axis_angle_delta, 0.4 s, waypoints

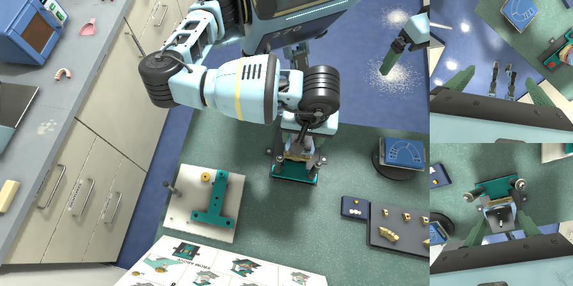R 490 -154 115, -1 0 -100, -46 -89 0, 67. L 420 112 214, 0 0 -100, 0 -100 0, 110. Base. Camera 725 -340 733, -43 -4 -90, 24 96 -15

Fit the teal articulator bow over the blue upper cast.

right position: 0.4 -1.4 3.0
left position: 0.0 0.0 0.0
